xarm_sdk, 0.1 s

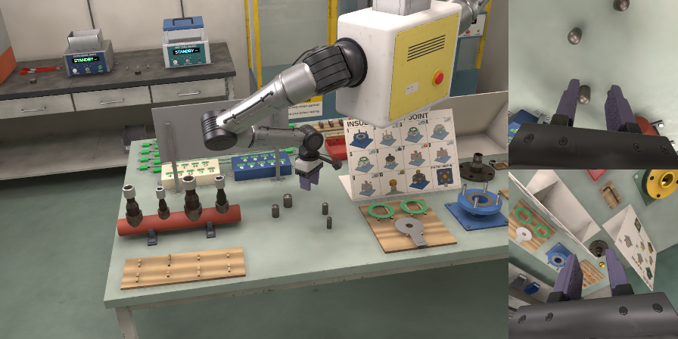R 299 -420 530, 0 0 -100, 52 -85 0, 34. L 242 101 136, 0 0 -100, -22 97 0, 37. Base. Camera -836 1116 1045, 70 -51 -50, -61 -79 -6
right.set_servo_cartesian([298.9, -419.8, 529.9, -179.9, 0.0, 31.6])
right.set_gripper_position(304)
left.set_servo_cartesian([242.5, 101.3, 135.5, 179.9, 0.1, -167.1])
left.set_gripper_position(336)
base.move(0.0, 0.0, 0.0)

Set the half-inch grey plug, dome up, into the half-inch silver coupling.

right.set_servo_cartesian([299.0, -419.9, 530.2, -179.9, -0.1, 31.6])
left.set_servo_cartesian([224.1, 73.0, 103.1, 180.1, 0.0, -174.4])
